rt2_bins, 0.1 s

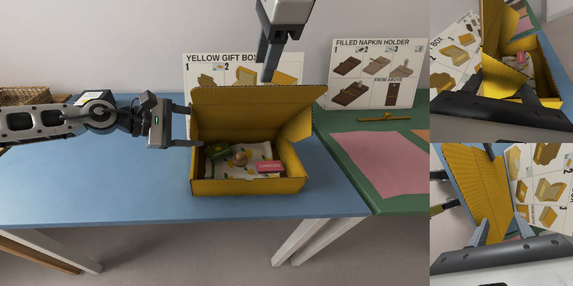R 475 -74 320, 24 1 -97, 97 7 24, 54. L 469 66 164, 36 -86 -37, -79 -7 -60, 70. Base. Head 3 43. Camera 123 4 436, 73 4 -68, 5 -100 0

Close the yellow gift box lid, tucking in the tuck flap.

0 121 127 121 127 129 128 131 128 128 128 128 128 128 107 128 128 128 128 128
